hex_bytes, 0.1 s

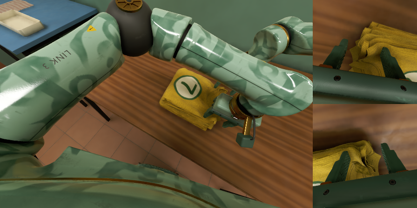R 288 371 289, -10 99 0, 87 9 -48, 60. L 214 371 150, -3 99 14, -87 -9 48, 62. Base. Head 14 60. Camera 424, 0 87 50, 100 0 0

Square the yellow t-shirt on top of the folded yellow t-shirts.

80080C8028008008007517FB7F47FB8127FA7FD6EF800800800800800
